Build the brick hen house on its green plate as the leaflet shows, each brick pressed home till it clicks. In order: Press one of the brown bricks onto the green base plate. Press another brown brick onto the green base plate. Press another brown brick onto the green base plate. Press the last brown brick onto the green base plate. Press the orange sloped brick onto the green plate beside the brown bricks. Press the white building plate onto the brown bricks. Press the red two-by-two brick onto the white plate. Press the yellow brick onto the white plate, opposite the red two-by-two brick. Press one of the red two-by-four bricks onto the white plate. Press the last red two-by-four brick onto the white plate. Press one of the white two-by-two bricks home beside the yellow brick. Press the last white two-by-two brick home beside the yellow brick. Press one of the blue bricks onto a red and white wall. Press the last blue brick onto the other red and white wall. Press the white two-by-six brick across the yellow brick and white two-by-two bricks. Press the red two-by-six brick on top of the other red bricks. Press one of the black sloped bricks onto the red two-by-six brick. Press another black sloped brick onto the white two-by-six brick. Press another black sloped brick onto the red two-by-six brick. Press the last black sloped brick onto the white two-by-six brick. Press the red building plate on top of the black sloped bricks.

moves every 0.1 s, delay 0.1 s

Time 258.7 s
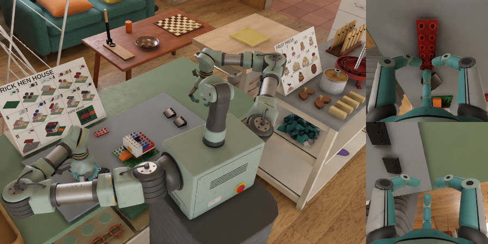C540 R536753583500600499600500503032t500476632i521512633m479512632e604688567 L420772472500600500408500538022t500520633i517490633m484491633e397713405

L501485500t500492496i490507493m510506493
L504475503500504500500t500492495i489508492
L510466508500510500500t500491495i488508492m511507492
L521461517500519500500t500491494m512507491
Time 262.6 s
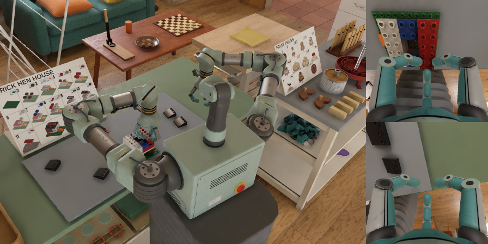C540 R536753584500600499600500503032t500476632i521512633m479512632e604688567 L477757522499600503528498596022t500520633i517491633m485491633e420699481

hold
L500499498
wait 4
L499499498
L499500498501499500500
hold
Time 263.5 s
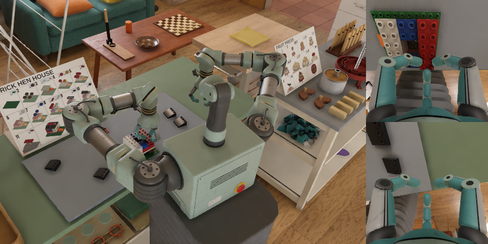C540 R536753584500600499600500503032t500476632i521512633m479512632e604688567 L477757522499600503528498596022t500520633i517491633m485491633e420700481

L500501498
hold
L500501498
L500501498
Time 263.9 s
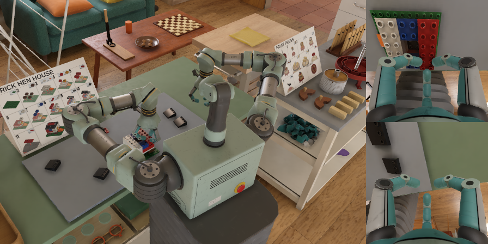C540 R536753583500600499600500503032t500476632i521512633m479512632e604688567 L477758522499600503527497596022t500520633i517491633m485491633e419700481

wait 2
Lt500491494i489509492m510507493
Lt500497498i496503498m504503498
L500498498t500501500i501500500m499500500
L500497499t500502500i502499500m498499500
L500495499t500503500i503498500m497498500
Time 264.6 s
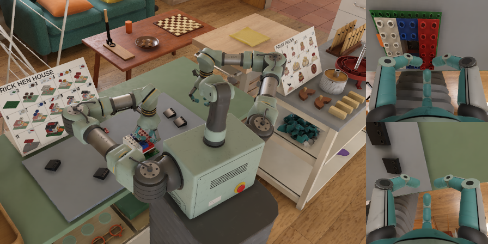C540 R536753583500600499600500503032t500476632i521512633m479512632e604688567 L477758522499600503527497596023t500521633i517491633m485491633e419700481

L499493500t500502500i502498500m497498500
L495494504
L491496508t500499500
L491498508
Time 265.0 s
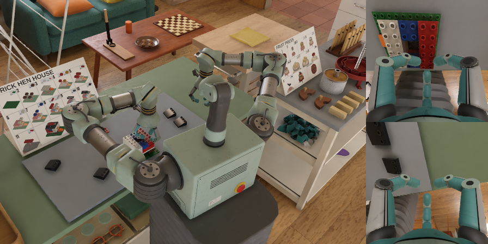C540 R536753583500600499600500503032t500476632i521512633m479512632e604688567 L476757524499600503528497596028t500523633i520489633m481489633e419699481

Li499500500
hold
hold
hold
Lt500495500i495503500m504503500
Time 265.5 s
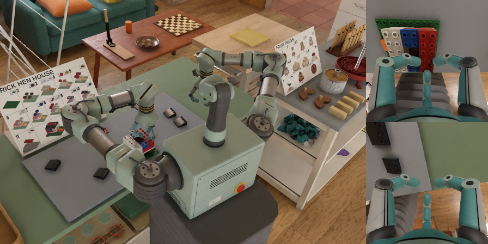C540 R536753584500600499600500503032t500476632i521512633m479512632e604688567 L474757525499600503528497596028t500522633i519489633m481489633e419699480

hold
Lt500495500i495503500m505502500
Lt500496500i495503500m505502500
Lt500496500i495503500m505502500
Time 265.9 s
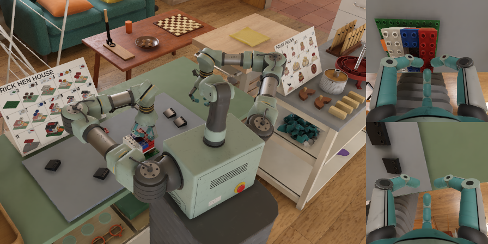C540 R536753584500600499600500503032t500476632i521512633m479512632e604688567 L474757525499600503528497596016t500516633i513492633m486492633e419699480

Lt500496500i495503500m504503500
Lt500495500i495503500m505503500
Lt500495500i495503500m505503500
Lt500495499i495503499m505503499
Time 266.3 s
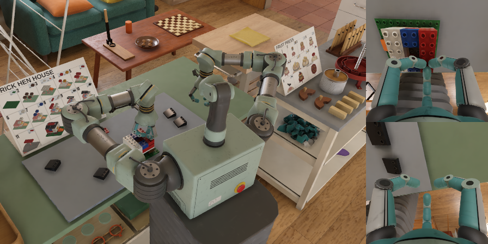C540 R536753584500600499600500503032t500476632i521512633m479512632e604688567 L474757525499600503528497596005t500511633i508495633m491495633e419699480

Lt500494499m505503499
Lt500498499i497502498m503502498
L500499498t500497498i496502497m504502497
Li495503497
L500500498m504502497
L500502499
L500505499
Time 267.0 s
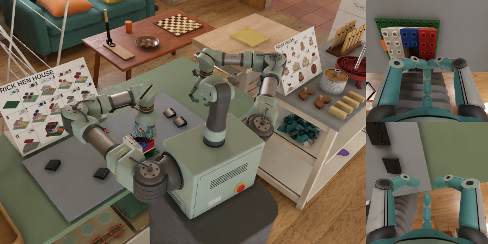C540 R536753584500600499600500503032t500476632i521512633m479512632e604688567 L474757525499600503528497596000t500508633i506496634m493496633e419699480

L500508498
L500511498
L501514498
L501517498t500491494i487507490m512507491
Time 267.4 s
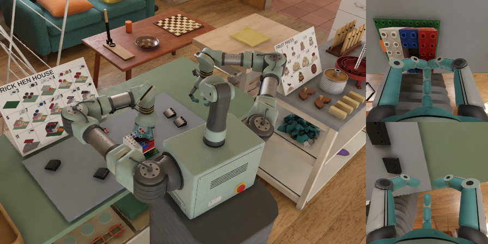C540 R536753583500600499600500503032t500476632i521512633m479512632e604688567 L474758525499600504527496596000t500508632i506497633m493496632e419700480

L500518499t500484489i479512481m520512482
L500519499t500481485i476514475m524515476
Lt500483487i476514477m523514478
hold
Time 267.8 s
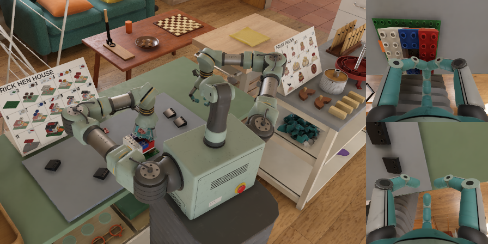C540 R536752583500600500600500503032t500476632i521512633m479512632e604688567 L474759525498600505527496596000t500506630i506497630m495496630e419700481

L500516499
L500512499
L500508499
L500504499
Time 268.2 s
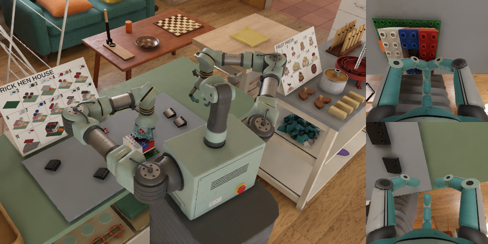C540 R536753583500600499600500503032t500476632i521512633m479512632e604688567 L474759525498600504527497596000t500506630i506497631m495496630e419700481

L501499499t500484488i477513479m521513479
L501494498t500488492i482510485m516511485
L498492502t500492494i486507489m512508489
L492493507t500496497i491504494m506505494
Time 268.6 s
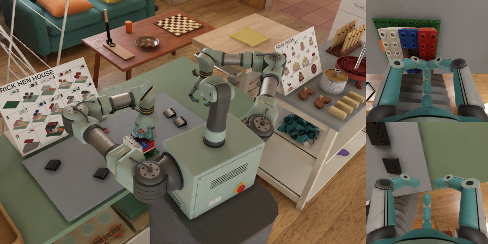C540 R536753584500600499600500503032t500476632i521512633m479512632e604688567 L475758525499600503527497596000t500506631i506497632m495497632e419700481

L487495512t500501500i497500499m501502499
L485498514t500501500i498500499m500502499
L487500512i498500498
L492504507m501502498
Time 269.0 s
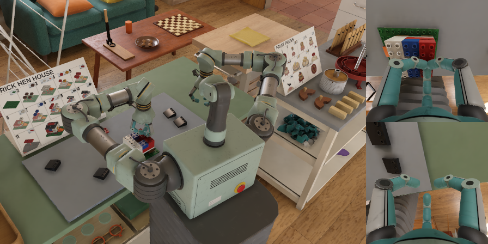C540 R536753583500600499600500503032t500476632i521512633m479512632e604688567 L471757529499600503527497596000t500508632i506497633m493497632e419698480

L497508502
L500511499
L500512498
L500515498
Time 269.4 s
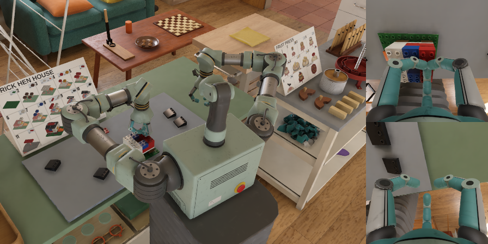C540 R536753583500600499600500503032t500476632i521512633m479512632e604688567 L469758531499600504527497596000t500508631i507496631m493496631e419699480

L500517498
L501517498t500493496i488506492m510507493
Lt500486492i480510484m518511485
L500516498t500483489i477513479m522513480
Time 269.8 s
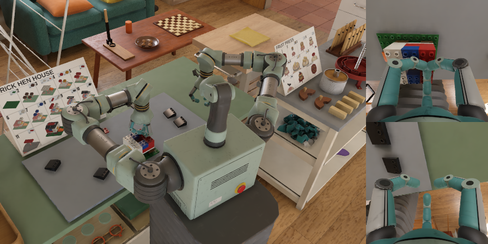C540 R536753583500600500600500503032t500476632i521512633m479512632e604688567 L469759531499600504527496596000t500507629i506497629m494497629e419700480

L499513498
L499510498i477513479
L499506498i476513478m522513479
L499502498t500501503i500500503m499500503
L499498498t500500503i499500503m501501503
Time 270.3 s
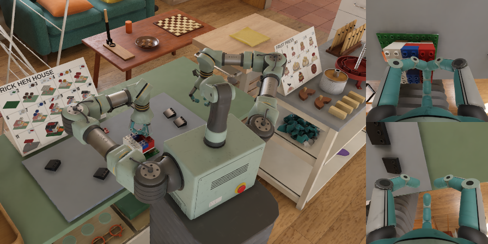C540 R536753583500600499600500503032t500476632i521512633m479512632e604688567 L469759531499600504528497596000t500506630i506497630m494497630e419700480

L499493498t500502502i500499501m499499501
L502492494t500501500i499500499m501500499
L508493489t500500499m502501498
L513495484t500499499i497501498e499505500
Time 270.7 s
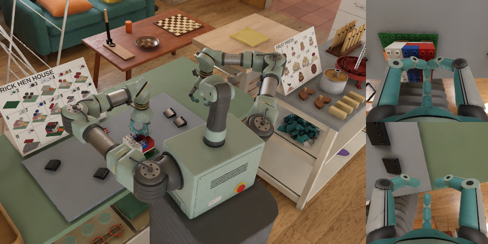C540 R536753584500600499600500503032t500476632i521512633m479512632e604688567 L469757530499600503528497596000t500508632i507496633m493496632e419698480

L516497482e500505501
L513501485t500498499i497501498e500507501
L508505490
L503506495
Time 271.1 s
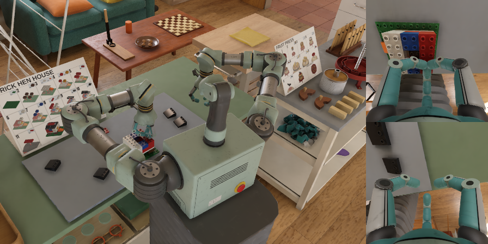C540 R536753583500600499600500503032t500476632i521512633m479512632e604688567 L474757526499600504528497596000t500508632i507496633m493496632e419699480

L500503498
hold
hold
L500504499t500498499
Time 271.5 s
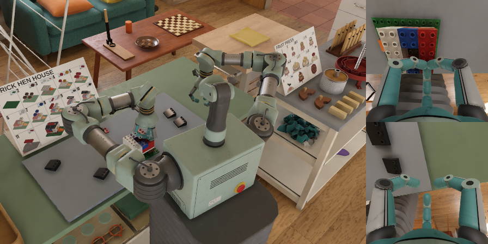C540 R536753584500600499600500503032t500476632i521512633m479512632e604688567 L475759525499600503528497596000t500508632i506496632m493496632e419700481

L500509499i497501498m503501498
L500512499
L499515498t500491495i489506492m511506492
L499516498t500485490i481511483m519511484
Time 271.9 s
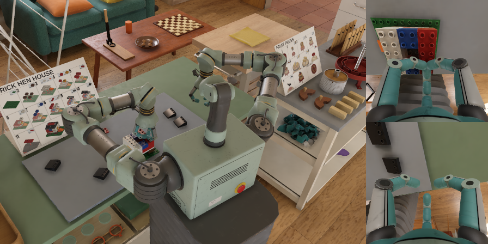C540 R536752583500600500600500503032t500476632i521512633m479512632e604688567 L475759525499600504527496596000t500507630i506496630m494496630e419701481

L499516499t500483487i477513478m522513479
Li477513479
Lm522513480
L499512498t500484488i477514479
L499508498
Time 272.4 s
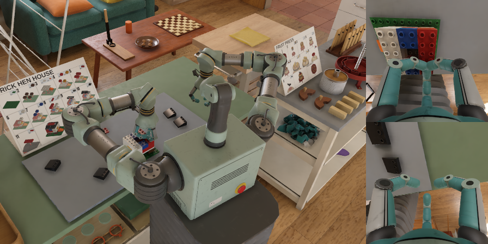C540 R536753583500600500600500503032t500476632i521512633m479512632e604688567 L475759525499600504527496596000t500506630i506496630m494496629e419701481

L499504499
L499500499m522513479
L499495499
L499491498m522513478
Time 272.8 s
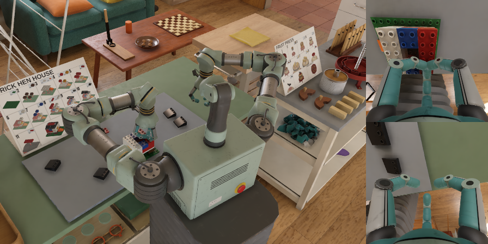C540 R536753584500600499600500503032t500476632i521512633m479512632e604688567 L475759525499600503527497596000t500506631i505497631m494497631e419701481

L500488498t500485487i479512479m521512479
L501487498t500489490i483509484m517509484
L501491498t500492494i488506490m512506490
Lt500497497i493503495m507503495
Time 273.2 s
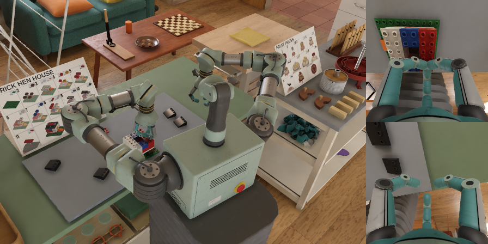C540 R536753584500600499600500503032t500476632i521512633m479512632e604688567 L475756525499600503527497596000t500506631i505497631m494497631e419699481

Lt500501500i498499499m502499499
L499499499t500501499i499499499m501499499
Li499499499m501499499
R499498498t500504500i496498500m503498500 L499498498t500500499m501500499
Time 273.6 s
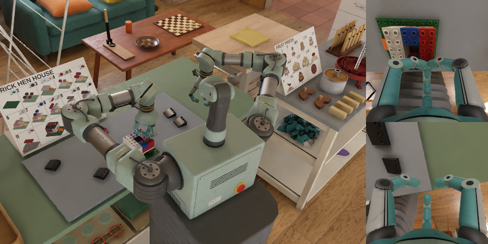C540 R536753584500600499600500503032t500476632i521512633m479512632e604688567 L475755525499600503528497596000t500508632i506496632m493496632e419698481

R496496495m504498500 L496493496500504500500t500504500i502497499m497498500
R491495492t500504500i496498500m504498500 L491487492500508500500t500512501i510493501m490494501
R482496486t500503500i496498500m504498500 L480483484500513499500t500516502i515490501m485491501
R473501480t500503500i497498500m504498500 L469483476500518499500t500512501
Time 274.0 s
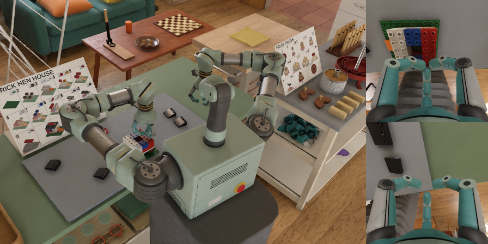C540 R534752582500600499600500503024t500480632i517510633m483510632e603687567 L473753524499600503533497594013t500516632i511492632m488493632e418696479

R465509475t500499500i499499500m500499500 L457486467499523500500i508496500
R461516473t500503498i495497497m505497497 L448488461499526500500i503499500m497499500
R465523475t500502500i499500500m501499500 L444491457499527500500i501501500
R473526480t500503498i495497497m505497497 L443493457499528500500i500501500
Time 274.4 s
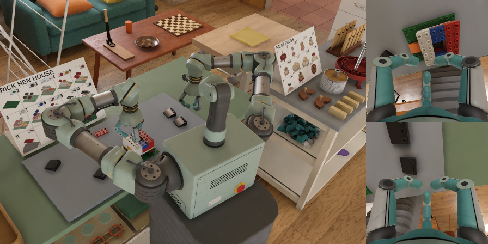C540 R522756574500600499600500503017t500482632i513508632m486508631e594688569 L458748513501600503557498582035t500525633i522486633m478487632e409691465

R483525487501501501500t500506497i491495495m509495495 L444496456499528501500m501500500
R491522492t500500501i502501501m499501501 L444498456499528501500t500499500
R497515496 L444500457499528501500i499501500m501501500
R499508498 L444502458499528501500
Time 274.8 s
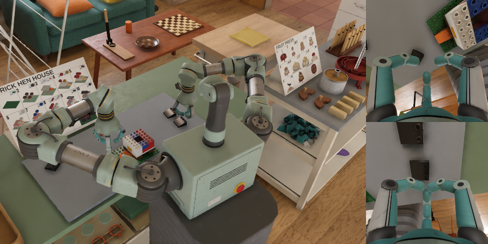C540 R516764570500600500600500502009t500486631i510506630m490506630e586693571 L438747497501600502581498559034t500525633i522487633m479487632e399689441

R500503499 L448505461499527501500
L454507465499524501500
L465509473499521501500
L475509481499516501500
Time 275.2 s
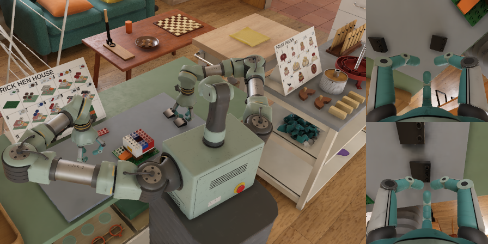C540 R516766570500600500600500502017t500484632i514508632m486508632e586695572 L420749484501600501595499531032t500524633i521488633m479488632e397689419

L486507489500511501500
L494505494500506501500
L499502498
hold
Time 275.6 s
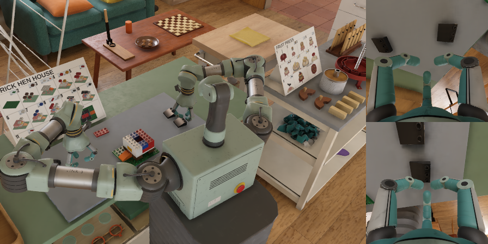C540 R516766570500600500600500502017t500484632i514508632m486508632e586695572 L415752480500600501598500519032t500524633i521488633m479488632e397691412

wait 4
L502499500
hold
hold
hold
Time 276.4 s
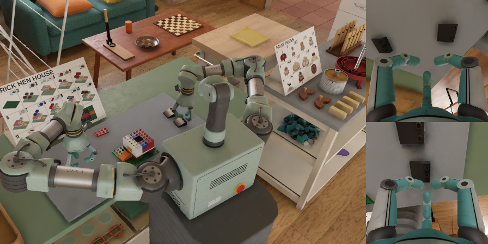C540 R516766570500600500600500502017t500484632i514508632m486508632e586695572 L415753480500600500598500518032t500524633i521488633m479488632e397691412

R501505499
R501511499500499500500
R501515499
R501513499
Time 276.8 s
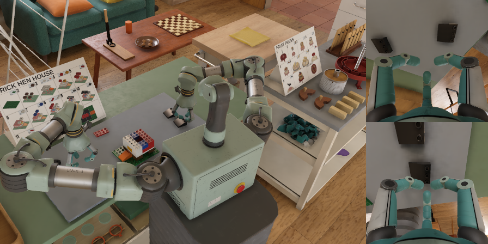C540 R516769570500600500600500503017t500484632i514508632m486508632e585696572 L415753480500600500598500518032t500524633i521488633m479488632e397691412

R501508499500500500500
R501504499
hold
R501500499
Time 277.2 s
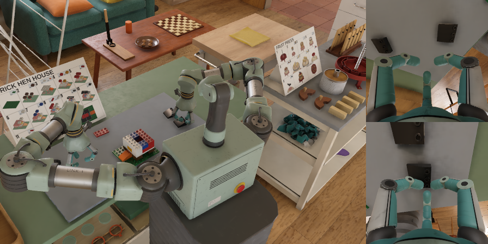C540 R516772570500600500600500503017t500484632i514508632m486508632e585698572 L415753480500600500598500518032t500524633i521488633m479488632e397691412

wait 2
Rt500505500i496498500m504498500
R501500500
Rt500505500i496498500m504498500
Rt500505500i496497500m504497500
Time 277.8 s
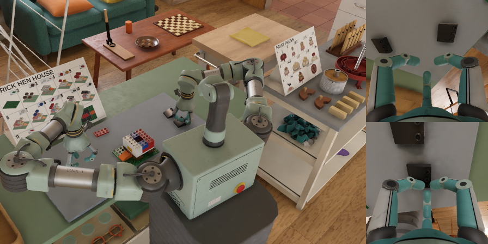C540 R516772570500600500600500503011t500487633i512507633m488507632e585698572 L415753480500600500598500518032t500524633i521488633m479488632e397691412

Rt500504500i496497500m504497500
Rt500505500i496497500m504497500
Rt500502499i498498498m502499499
Rt500503497i495497495m504497496
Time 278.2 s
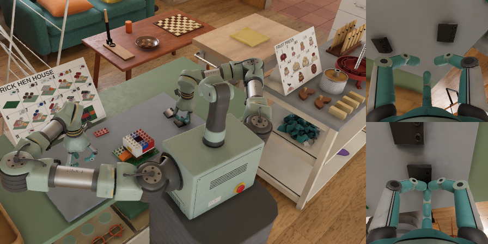C540 R516772570500600500600500503004t500491633i509506634m491505633e585698572 L415752480500600500598500518032t500524633i521488633m479488632e397691412

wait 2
Rm505497496
Rt500504497i494497496m506497496
R501498499
R501497499t500505497i492496495m507496495
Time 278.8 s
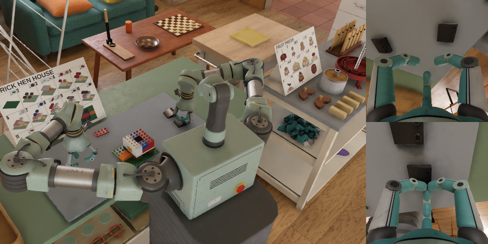C540 R516772570500600500600500503004t500491632i509505632m491505632e585698572 L415753480500600500598500518032t500524633i521488633m479488632e397691412

R501492499
R501485499500499500500t500506496i491495494m509495494
R499475497500495500500t500507495i491495493m510495493
R495465493500489500500i490495492m510495492
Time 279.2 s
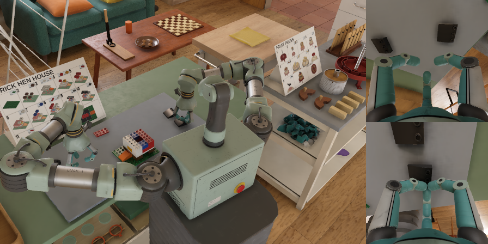C540 R516769570500600500600500503004t500491633i509505633m491505633e585696572 L415753481500600500598500518032t500524633i521488633m479488632e397691412

R487459487500480500500
R479458478500472500500t500508494i488494491m512494491
R473463472500466500500 L501499499
R470470468500464500500t500509493i488493490m512494489
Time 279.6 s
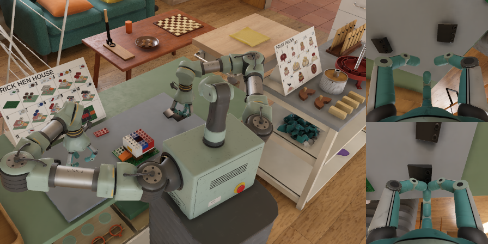C540 R512758566500600500597500523004t500491633i509505633m491505633e582689571 L415752480500600500598500518032t500524633i521488633m479488632e397691412

R469477467500463500500
R468482466500463500500
R467486465500462500500
R467489465500463500500
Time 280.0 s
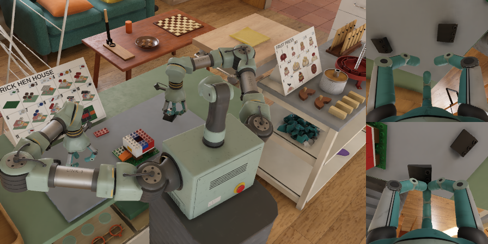C540 R501749555500600500578500563004t500491633i509505633m491505632e570682570 L415753480500600500598500518032t500524633i521488633m479488632e397691412

R467492465500463500500
R467494466499463501500
R468497466499463501500
R469500467499463501500
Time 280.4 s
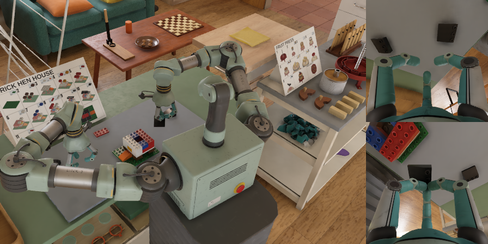C540 R488746541500600500537500593004t500491633i509505633m491505632e551677565 L415753480500600500598500518032t500524633i521488633m479488632e397691412

R472503469500465500500
R475505473500468500500
R480506479500473500500
R486507485500479501500
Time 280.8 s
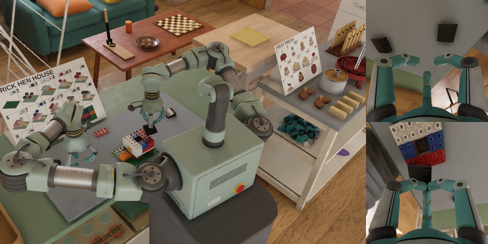C540 R478747531501600500497500600004t500491633i509505633m491505632e539677560 L415753480500600500598500518032t500524633i521488633m479488632e397691412

R493507491500485501500
R498506495500491501500
hold
R501501499
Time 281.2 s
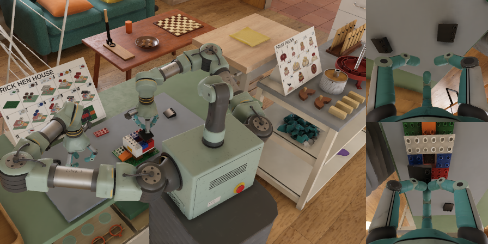C540 R474750528500600500480500598004t500491633i509505633m491505632e536678559 L415753480500600500598500518032t500524633i521488633m479488632e397691412

hold
R501499499500500500500
hold
hold
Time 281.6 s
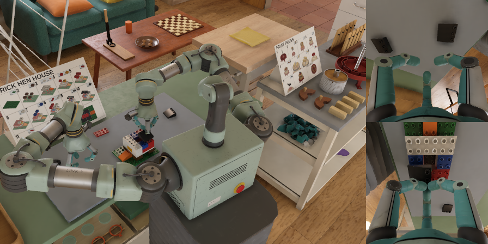C540 R474750527500600500478500598004t500491633i509505633m491505632e536678559 L415753480500600500598500518032t500524633i521488633m479488632e397691412

hold
Ri487494490m512494490
R502498501
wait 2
R502499500
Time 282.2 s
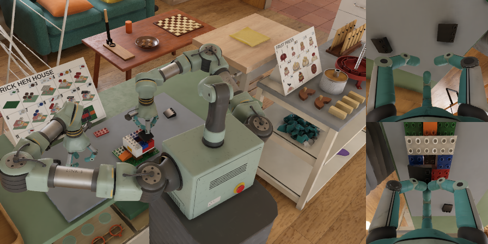C540 R474750528500600500478500598004t500491633i509505633m491505632e536678559 L415753480500600500598500518032t500524633i521488633m479488632e397691412

hold
hold
R503502499498499501500
R503505499496499502500
R503506499
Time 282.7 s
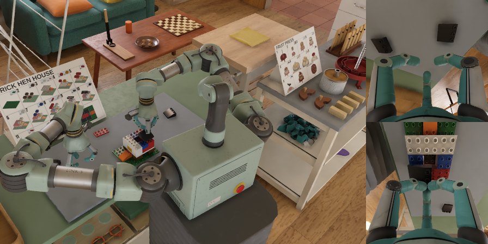C540 R475751528500600499478501598004t500491633i509505633m491505632e536678559 L415753480500600500598500518032t500524633i521488633m479488632e397691412

R502505500498499502500
hold
hold
hold
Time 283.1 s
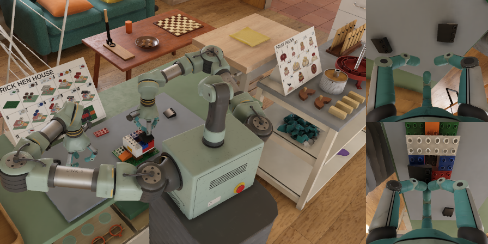C540 R475753528498600496477503597004t500491633i509505633m491505632e538681561 L415753480500600500598500518032t500524633i521488633m479488632e397691412

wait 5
R502500500
hold
R502501499
R501501499
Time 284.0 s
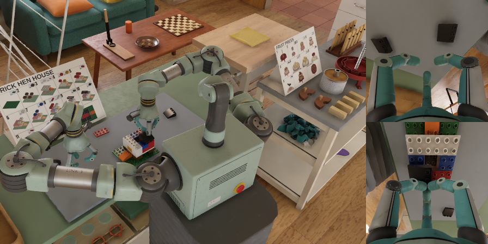C540 R475753528498600496477503597004t500491633i509505633m491505632e538681561 L415753480500600500598500518032t500524633i521488633m479488632e397691412

R501501499
R501501500
hold
hold
